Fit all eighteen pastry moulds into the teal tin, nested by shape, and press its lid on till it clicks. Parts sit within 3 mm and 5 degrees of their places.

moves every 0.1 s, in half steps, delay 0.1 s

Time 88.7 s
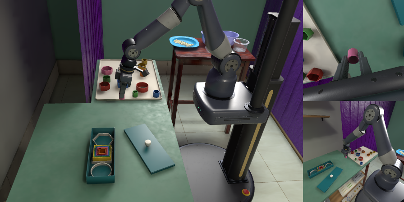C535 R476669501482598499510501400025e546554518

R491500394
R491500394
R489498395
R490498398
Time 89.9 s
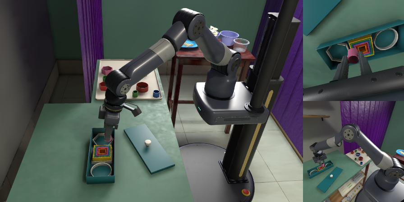C535 R470669431482598499511501401025e539578482

R493516412
R494520426
R496516450
R498512472
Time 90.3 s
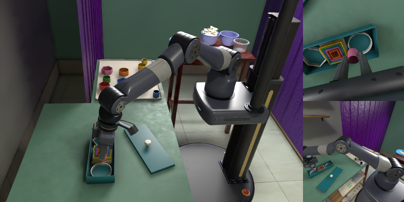C535 R468673411482598499511501401025e536595471

R499504490
hold
hold
hold
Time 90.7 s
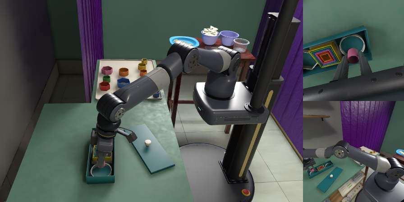C535 R468675407482598498511500401025e535601469

R500500502
R500504502
R500508504
R500508504
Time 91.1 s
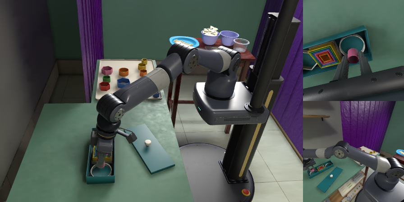C535 R467675407482598498511500401025e535601469

R502508502
R502508502
R502508502
R502506502
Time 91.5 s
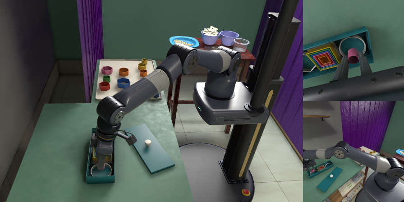C535 R467678407482598498511500401025e535602468

R502506502
R500506502
R500508502
R502508502
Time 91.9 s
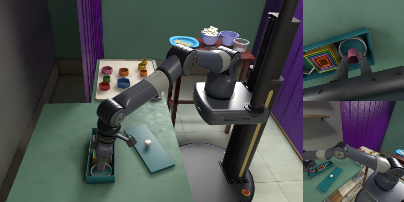C535 R467680407482598498511500401025e535603468

R502508502
R502508502
R500508502
R502508502
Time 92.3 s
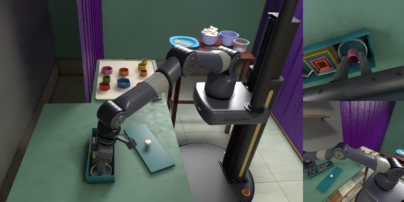C535 R467682407482598498511500401025e535604468

R502508502
R502506502
R500504502
hold
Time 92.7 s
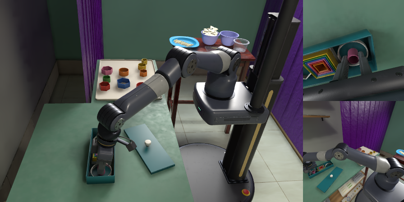C535 R467684407482598498511500401025e534605468

hold
R502498502500500500510
R502498502500498500508
hold
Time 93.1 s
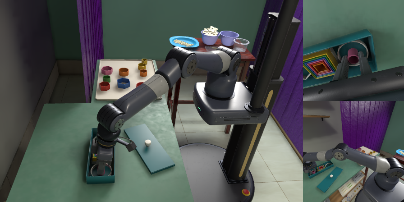C535 R467684407482598498511500401029e534606468

hold
R502496504
R502486502
R502472504
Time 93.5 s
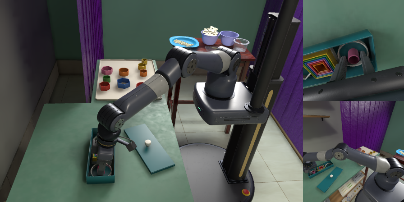C535 R467684407482598498512500401033e534605468

R505460512
R510454523
R520462551
R530478578500500500515
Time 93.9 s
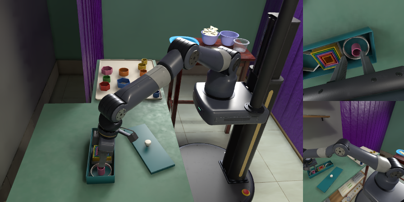C535 R469676411482598498512500401033e536598470

R538486593500498500500
R540492595500496498500
R540496599500496498500
R540498599502496498500
